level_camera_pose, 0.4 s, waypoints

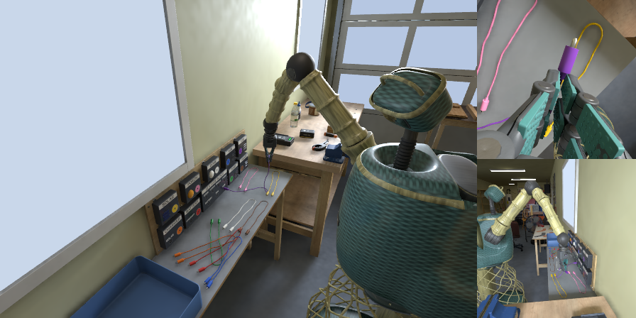R 173 779 1438, 0 100 3, 99 0 -11, 6. Base. Camera 942, -1 48 88, 100 2 0
R543695609500600503599500489006 B500500500

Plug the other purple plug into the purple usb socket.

R547674604499600502593500537000
